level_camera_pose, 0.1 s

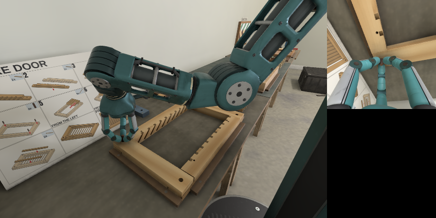R -133 306 390, -5 100 3, 8 3 -100, 9, tips 0 -13 152, 11 7 152, -10 6 152. Base. Camera 357, -1 48 88, 100 2 0
R467577348495600503508503400009t500500500i500500500m500500500 B500500500

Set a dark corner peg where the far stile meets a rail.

R467574348497600501508501400009i500501499m501499499
